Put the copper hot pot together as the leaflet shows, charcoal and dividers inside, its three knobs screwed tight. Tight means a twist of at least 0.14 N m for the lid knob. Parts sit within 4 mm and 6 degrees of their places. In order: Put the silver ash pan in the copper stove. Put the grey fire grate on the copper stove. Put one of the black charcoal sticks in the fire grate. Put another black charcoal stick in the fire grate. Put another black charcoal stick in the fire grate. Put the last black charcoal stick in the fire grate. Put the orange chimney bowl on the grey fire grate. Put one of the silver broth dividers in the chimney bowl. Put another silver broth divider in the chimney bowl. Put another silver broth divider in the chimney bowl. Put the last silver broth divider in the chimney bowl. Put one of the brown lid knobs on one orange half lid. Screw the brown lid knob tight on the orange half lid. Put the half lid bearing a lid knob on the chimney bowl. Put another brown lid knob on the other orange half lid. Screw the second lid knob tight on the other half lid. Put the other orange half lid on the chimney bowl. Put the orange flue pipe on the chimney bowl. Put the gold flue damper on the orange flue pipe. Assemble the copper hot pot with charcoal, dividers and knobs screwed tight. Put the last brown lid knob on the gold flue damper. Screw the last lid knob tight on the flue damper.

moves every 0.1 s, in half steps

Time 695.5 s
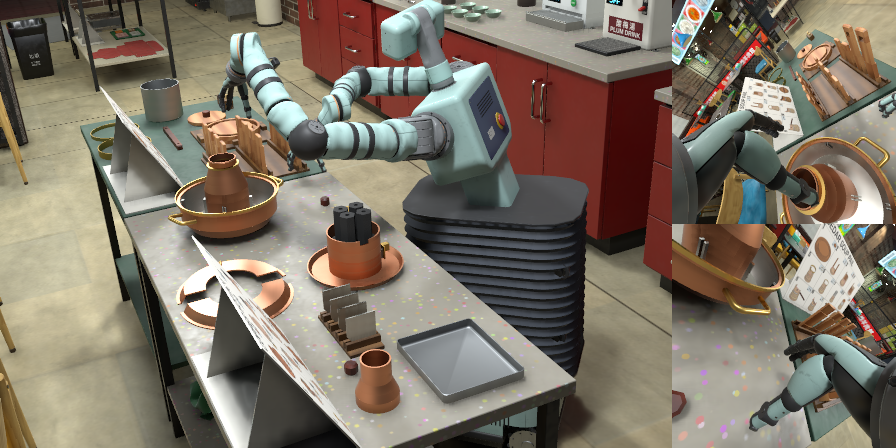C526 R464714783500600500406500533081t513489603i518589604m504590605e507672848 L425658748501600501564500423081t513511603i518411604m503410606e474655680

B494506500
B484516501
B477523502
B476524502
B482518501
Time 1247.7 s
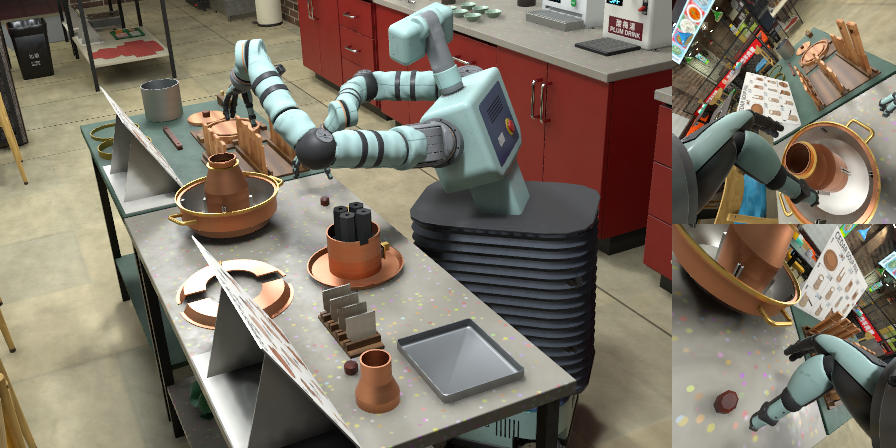C526 R468714770500600500405500533081t513489603i518589604m504590605e511672834 L429659735501600501564500423081t513511603i518411604m503410606e478656666

B501498500
B508491500
B517481501
B521475501
B519477501
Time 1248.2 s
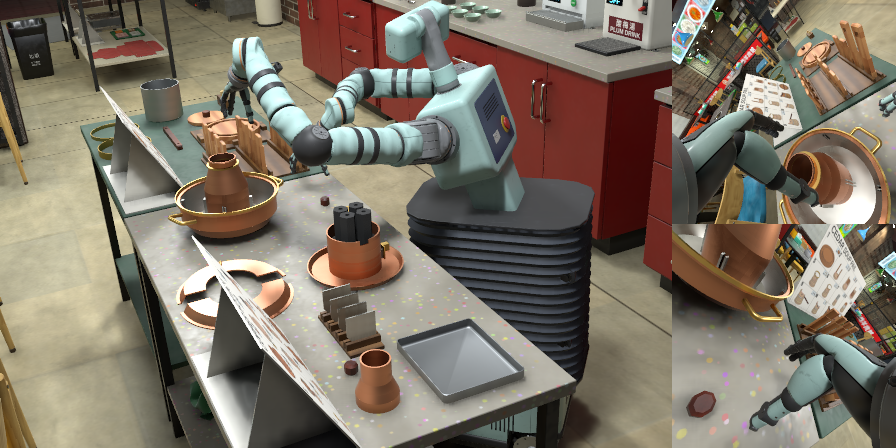C526 R465714779500600500405500532081t513489603i518589604m504590605e508672844 L426659743501600501564500423081t513511603i518411604m503410606e475656676

B511487500
hold
hold
hold
hold
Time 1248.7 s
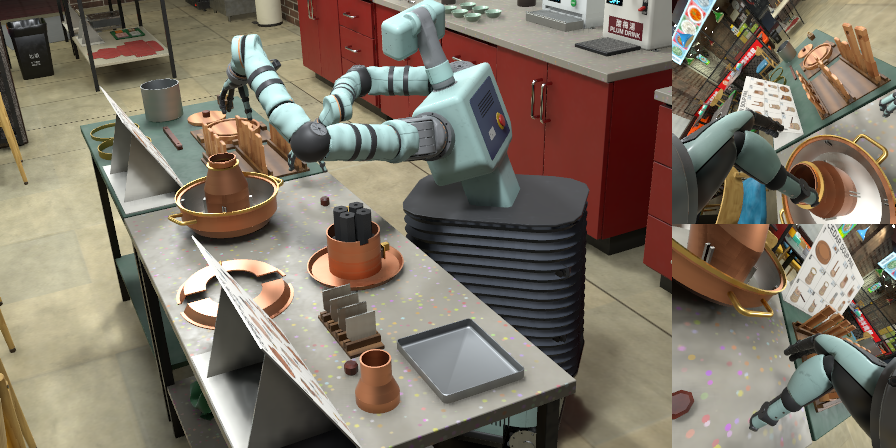C526 R465713781500600500405500532081t513489603i518589604m504590605e507672847 L426658746500600501564501424081t513511603i518411604m503410606e475656679

hold
hold
hold
hold
hold
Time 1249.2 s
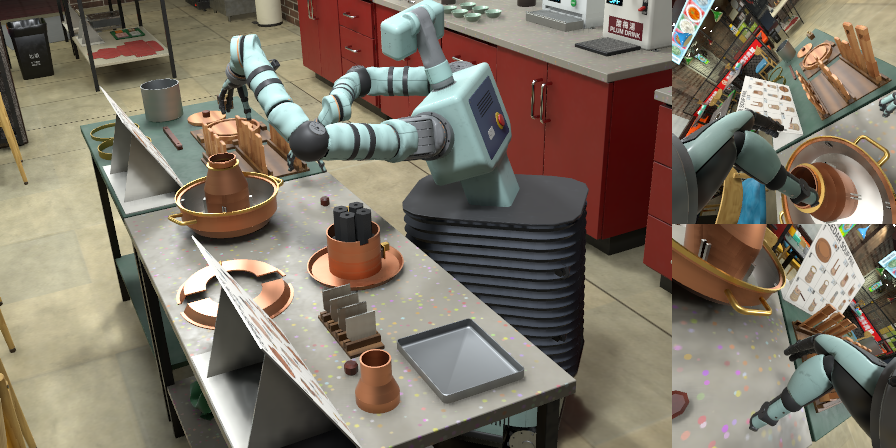C526 R464714782500600500405500532081t513489603i518589604m504590605e507672847 L425659747500600501564500423081t513511603i518411604m503410606e474656679

hold
hold
hold
hold
hold
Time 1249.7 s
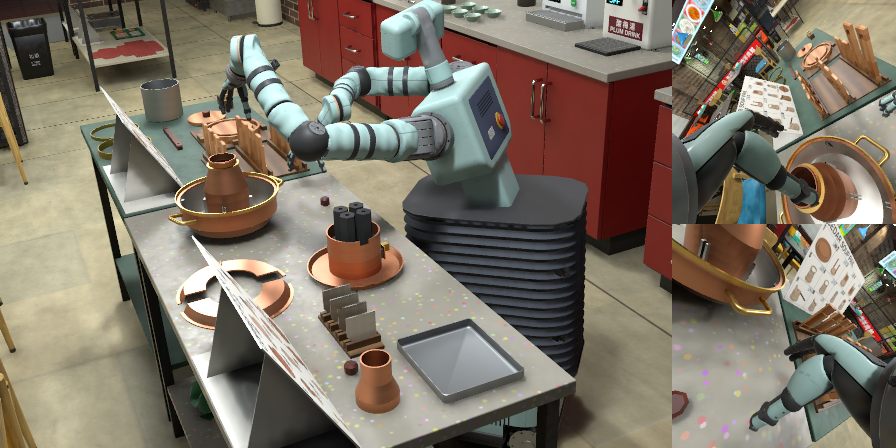C526 R464714783500600500405500532081t513489603i518589604m504590605e507672847 L425659747501600501564500423081t513511603i518411604m503410606e474656679

hold
hold
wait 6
B499501500
B492507500
B482517501
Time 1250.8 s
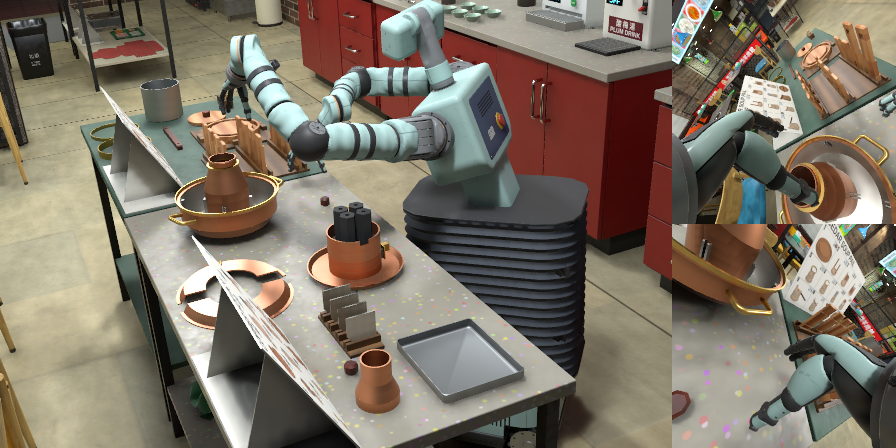C526 R465714782500600499405501532081t513489603i518589604m504590605e507672846 L425659747501600500564499423081t513511603i518411604m503410606e475656677

B476523501
B477523501
B484516501
hold
hold
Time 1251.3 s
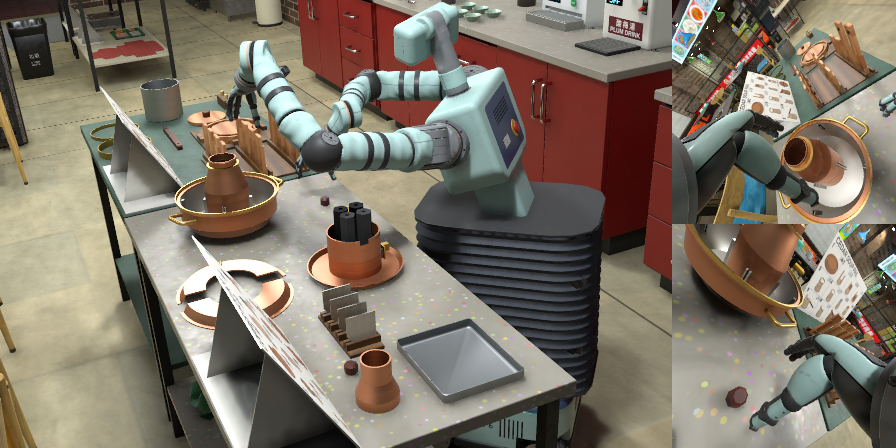C526 R471714767500600501405500532081t513489603i518589604m504590605e512672834 L432659731500600501565501424081t513511603i518411604m503410606e480656665

hold
hold
hold
hold
hold
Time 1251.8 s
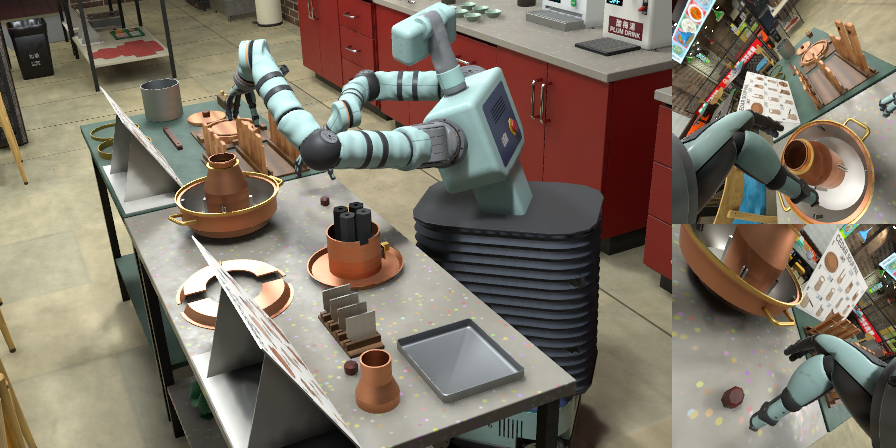C526 R470714768500600500405500532081t513489603i518589604m504590605e512672833 L431659732500600501565500424081t513511603i518411604m503410606e481656665

hold
hold
hold
hold
hold
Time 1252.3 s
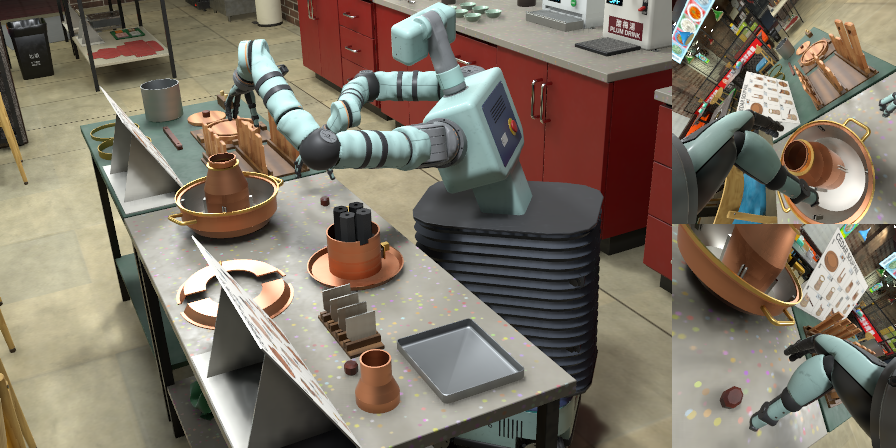C526 R470714769500600500405500532081t513489603i518589604m504590605e512672833 L431659733501600501565500424081t513511603i518411604m503410606e480656665

hold
B504496500
B513487500
B522478500
B526475500
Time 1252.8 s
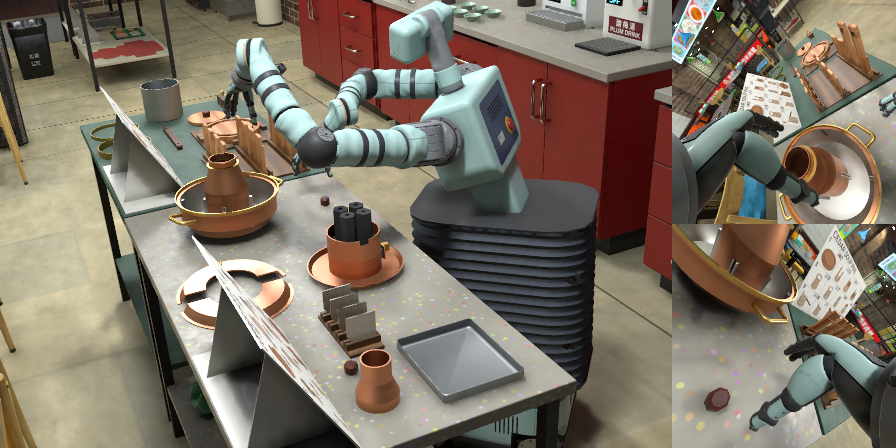C526 R467714775500600500405500532081t513489603i518589604m504590605e509672841 L429659739500600501565501424081t513511603i518411604m503410606e477656673

B522479500
B512489500
hold
hold
hold
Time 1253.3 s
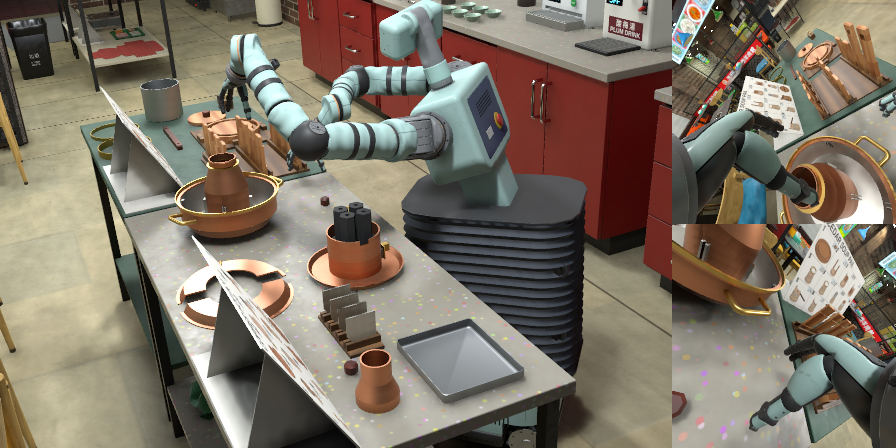C526 R464713782500600500405500532081t513489603i518589604m504590605e506672848 L425658747500600501565501424081t513511603i518411604m503410606e475655679

hold
hold
hold
hold
hold
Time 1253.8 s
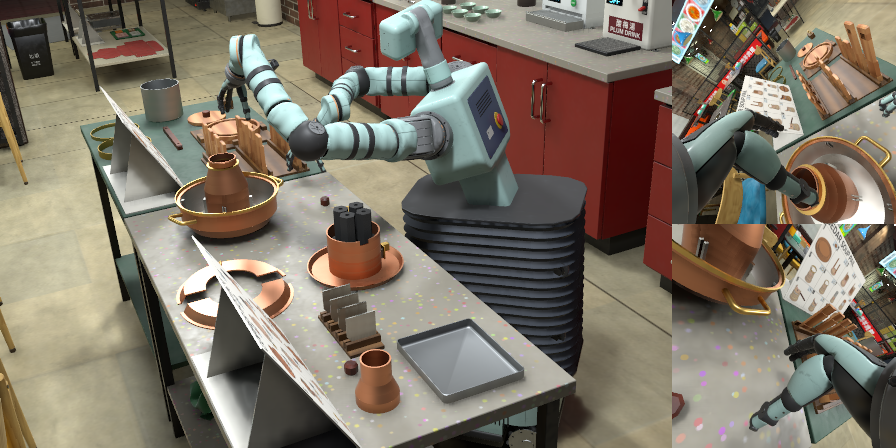C526 R463714783500600500405500532081t513489603i518589604m504590605e506672848 L424659748501600500565500424081t513511603i518411604m503410606e474656680

hold
hold
hold
hold
hold
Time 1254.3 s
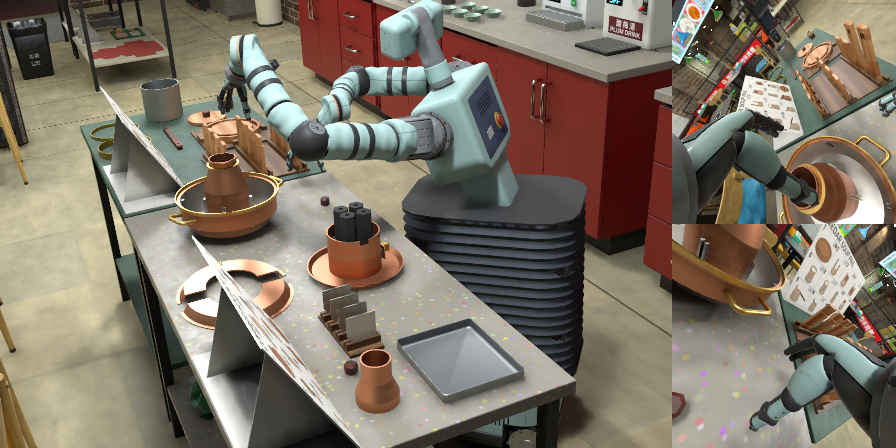C526 R464714783500600500405500532081t513489603i518589604m504590605e506672848 L425659748501600501565500424081t513511603i518411604m503410606e474656680

hold
hold
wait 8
B494506500
B484516499
B476524499
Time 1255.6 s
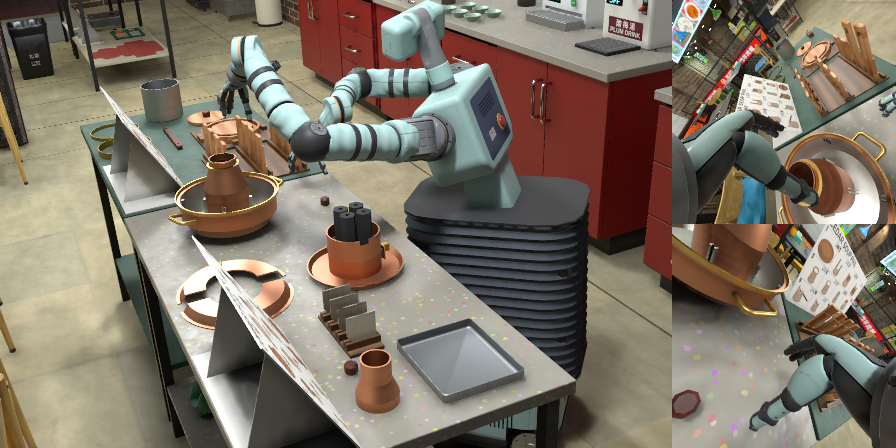C526 R466714778500600499405501532081t513489603i518589604m504590605e508672844 L427659743501600500564499424081t513511603i518411604m503410606e476656675

B475526500
B480520500
B490509499
hold
hold
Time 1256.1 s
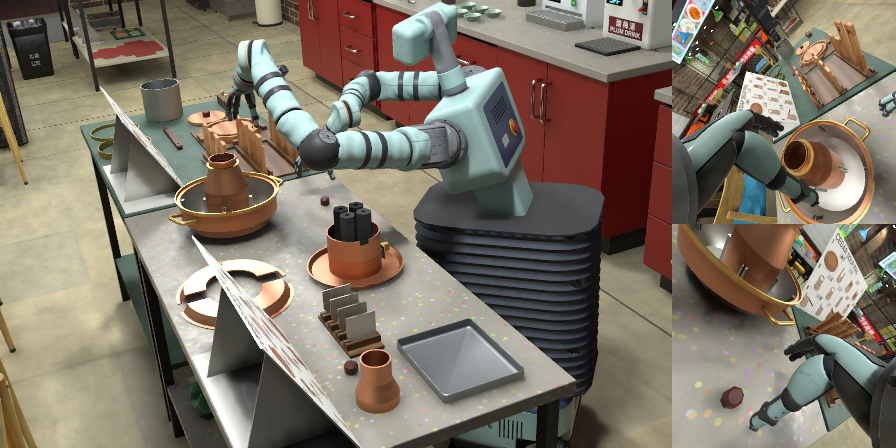C526 R470714769500600500405500533081t513489603i518589604m504590605e513673834 L431659734501600500564500423081t513511603i518411604m503410606e480656666

hold
hold
hold
hold
hold
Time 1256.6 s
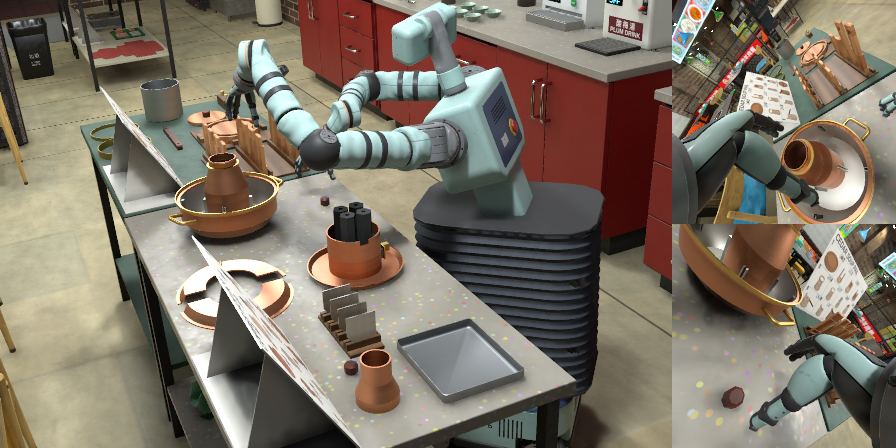C526 R470714768500600500405500532081t513489603i518589604m504590605e512672833 L431659733500600501564500424081t513511603i518411604m503410606e480656665

hold
hold
hold
hold
hold
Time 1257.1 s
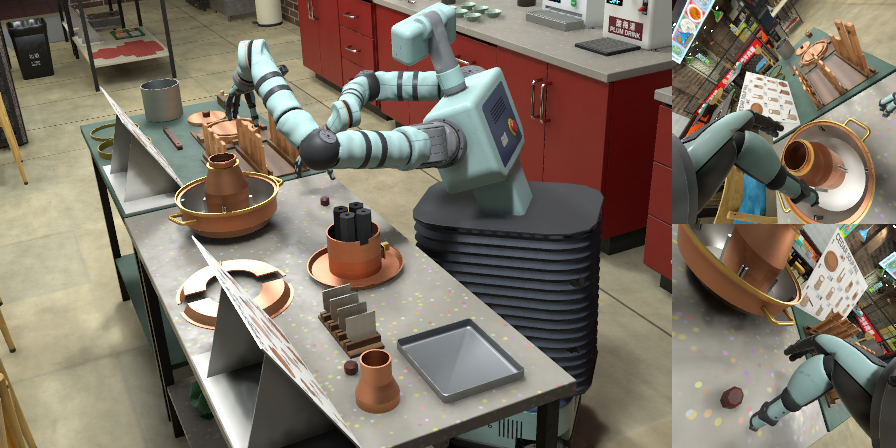C526 R470714768500600500405500532081t513489603i518589604m504590605e512672833 L431659733501600501564500423081t513511603i518411604m503410606e480656665

B503498500
B511490501
B521481501
B526477501
B524479501
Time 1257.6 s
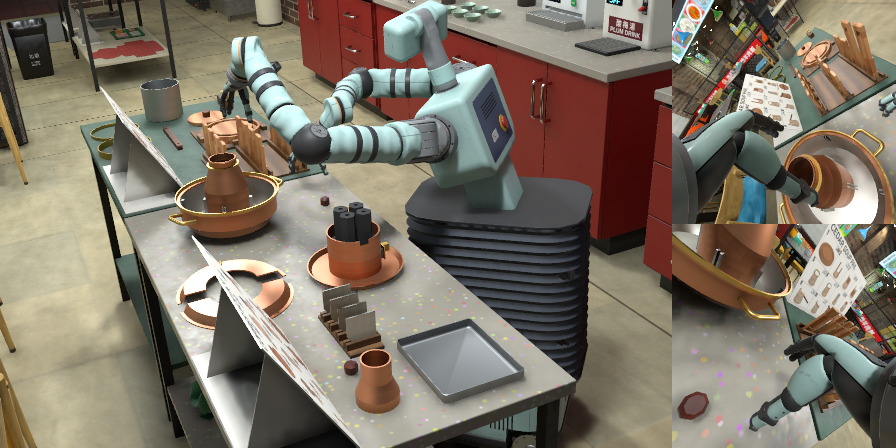C526 R465714778500600500405500532081t513489603i518589604m504590605e508672843 L426659743501600500565500424081t513511603i518411604m503410606e475656675

B515487501
L510492486
hold
hold
hold
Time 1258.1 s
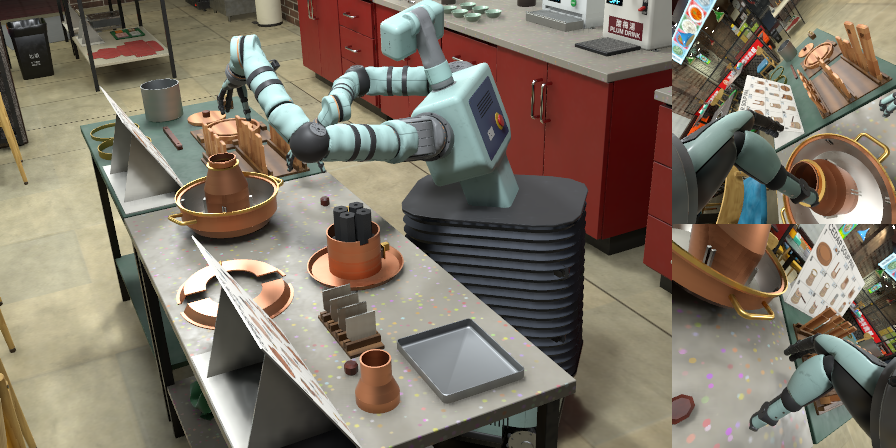C526 R464714781500600500405500532081t513489603i518589604m504590605e505672846 L425659745500600501565501424081t513511603i518411604m503410606e474655678

hold
hold
hold
hold
hold
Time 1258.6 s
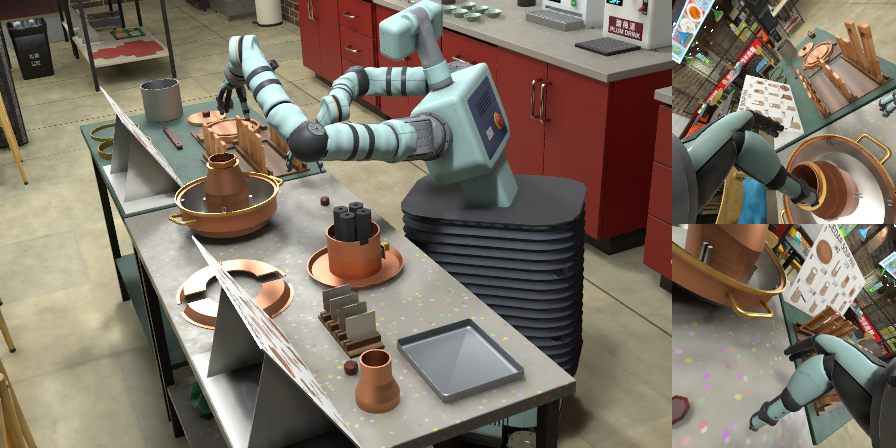C526 R463714782500600500405500532081t513489603i518589604m504590605e505672847 L424659746500600501565500424081t513511603i518411604m503410606e474656678

hold
hold
hold
hold
hold
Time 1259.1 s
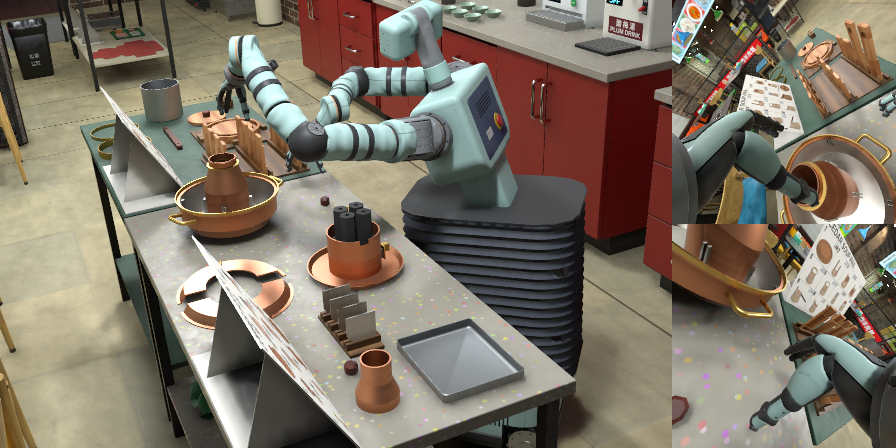C526 R463714782500600500405500532081t513489603i518589604m504590605e505672847 L424659746501600501565500424081t513511603i518411604m503410606e474656679

hold
hold
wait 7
B495504500
B484512499
B475519497
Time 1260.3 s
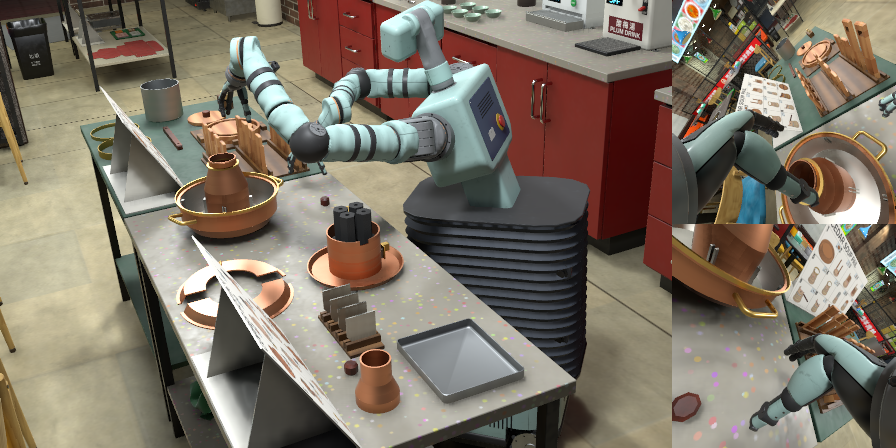C526 R464715780501600499405501532081t513489603i518589604m504590605e507672843 L425660745501600500565499424081t513511603i518411604m503410606e476656675

B472521497
B477517498
hold
hold
hold
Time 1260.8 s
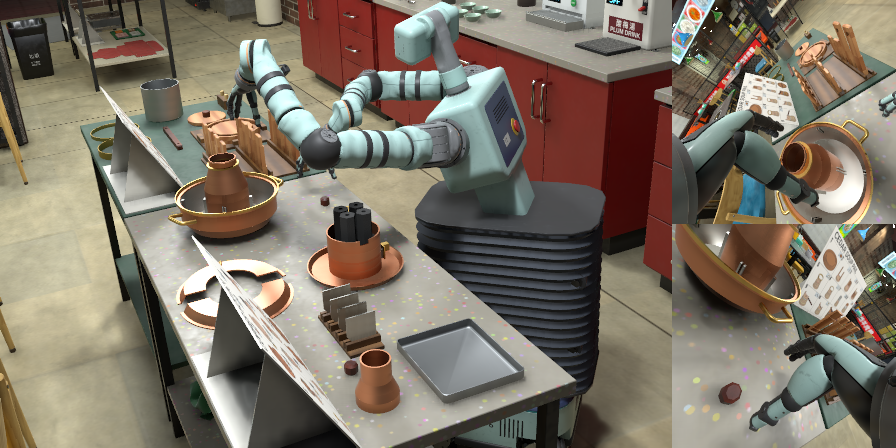C526 R471714770500600500405500533081t513489603i518589604m504590605e514673835 L432659734501600501564500423081t513511603i518411604m503410606e480656667

hold
hold
hold
hold
hold
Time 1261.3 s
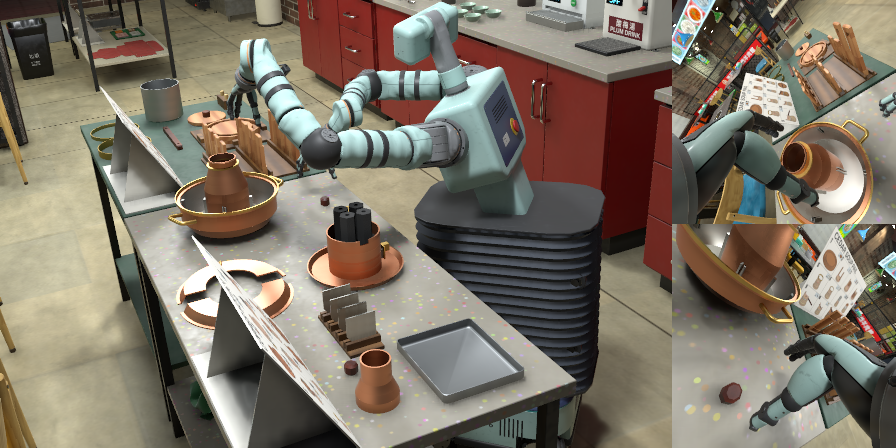C526 R471714769500600500405500533081t513489603i518589604m504590605e514672834 L432659734500600501564500423081t513511603i518411604m503410606e481656666

hold
hold
hold
L504496499
hold
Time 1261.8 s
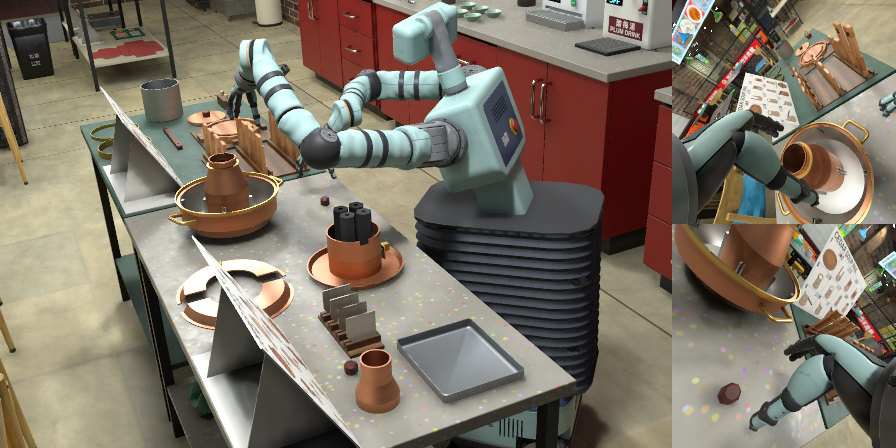C526 R471714770500600500405500533081t513489603i518589604m504590605e514672834 L432659735500600501564500423081t513511603i518411604m503410606e481656666

B502499500
B509492500
B520483501
B527478501
B526479500
